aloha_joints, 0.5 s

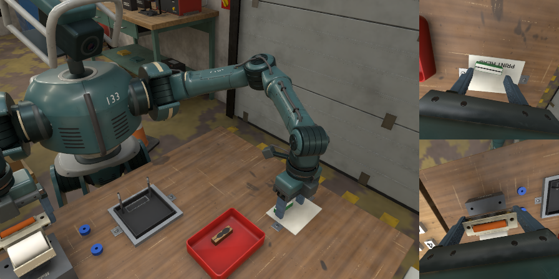R joints 106 53 -80 119 -70 104 -123, 361 -198 112, 0 0 -100, -23 97 0, 99. L joints 117 51 -122 79 109 -85 29, 518 368 26, -3 0 -100, -12 99 1, 66. Torso joints 263. Base. Camera 843 -44 586, -71 39 -59, 49 87 0
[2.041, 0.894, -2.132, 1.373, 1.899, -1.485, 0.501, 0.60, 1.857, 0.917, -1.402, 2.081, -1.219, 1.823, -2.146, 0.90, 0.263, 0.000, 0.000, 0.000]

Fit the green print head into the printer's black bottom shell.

[2.037, 0.899, -2.130, 1.378, 1.895, -1.479, 0.508, 0.60, 1.858, 0.917, -1.401, 2.081, -1.218, 1.823, -2.146, 0.81, 0.263, 0.000, 0.000, 0.000]
